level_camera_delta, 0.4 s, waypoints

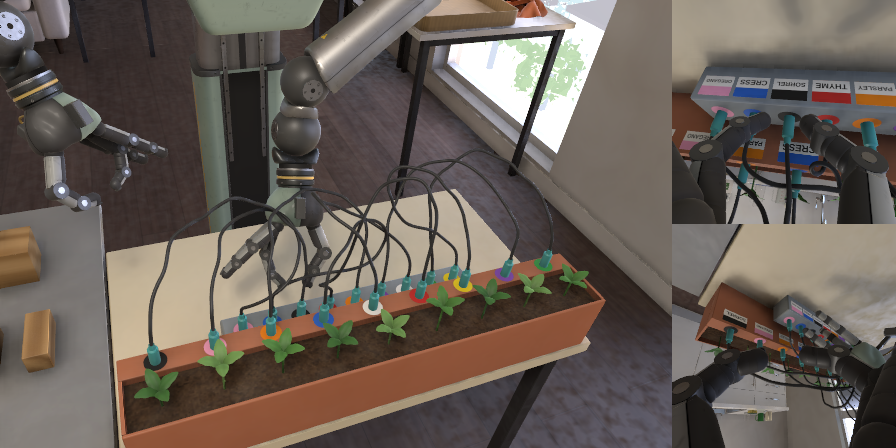R -286 467 591, 44 88 -19, 40 0 92, 24, tips 0 -22 129, 23 101 131, 0 20 131, -23 102 129. L -28 621 600, 3 83 -56, 98 10 19, 25, tips 0 23 145, 23 -103 129, 0 -19 147, -23 -107 124. Base. Camera 711, 4 64 77, 100 -7 0

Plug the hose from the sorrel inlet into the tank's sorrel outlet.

R500500500500500500499t500500500i500502498m500500500r500500500 L475520563500500500497t500497500i500500500m500500500r500504504 B500500500
